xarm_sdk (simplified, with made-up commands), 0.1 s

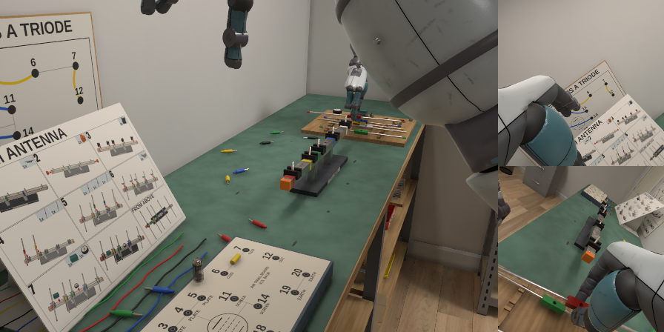R 658 -497 86, 0 6 -100, 1 100 6, 0, tips 21 43 153, 24 72 154, 9 54 83. L 625 547 453, 42 -7 -91, -89 16 -42, 119, tips 21 14 152, 30 -130 154, 6 -130 154. Base. Camera 286 1056 498, 42 -83 -37, -89 -45 0
right.set_servo_cartesian([657.9, -496.6, 86.0, 176.7, 0.1, 179.6])
right.set_gripper_position(0)
right.move_thumb(20.8, 43.4, 152.9)
right.move_index(24.5, 72.5, 154.2)
right.move_middle(9.0, 54.2, 83.3)
left.set_servo_cartesian([624.9, 547.2, 453.1, -155.0, 0.1, -99.8])
left.set_gripper_position(850)
left.move_thumb(21.4, 13.6, 151.9)
left.move_index(29.9, -129.6, 153.6)
left.move_middle(5.8, -130.1, 154.5)
base.move(0.0, 0.0, 0.0)

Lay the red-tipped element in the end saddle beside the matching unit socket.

right.set_servo_cartesian([656.5, -452.2, 116.0, 176.3, -0.1, 179.6])
right.set_gripper_position(1)
right.move_thumb(22.2, 54.3, 149.5)
right.move_index(25.9, 62.8, 150.9)
right.move_middle(9.0, 54.2, 79.3)
left.set_servo_cartesian([625.2, 547.6, 452.2, -155.0, 0.1, -99.8])
left.move_thumb(21.4, 13.5, 151.9)
